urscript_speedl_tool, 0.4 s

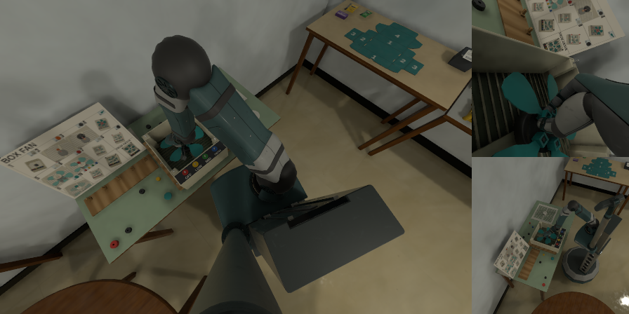R -293 747 357, 7 98 19, -97 2 26, 4, tips 16 33 124, 16 59 125, 7 45 63. Base. Camera 1573, 0 93 36, 100 0 0

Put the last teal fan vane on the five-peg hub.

speedl(in_tool([0.002, -0.002, 0.009, 0.00, 0.00, 0.00]), a=5)
rq_move(255)
set_thumb([0.000, 0.000, 0.000])
set_index([0.000, 0.000, 0.000])
set_middle([0.000, 0.000, 0.000])
set_base([0.000, 0.000, 0.000])
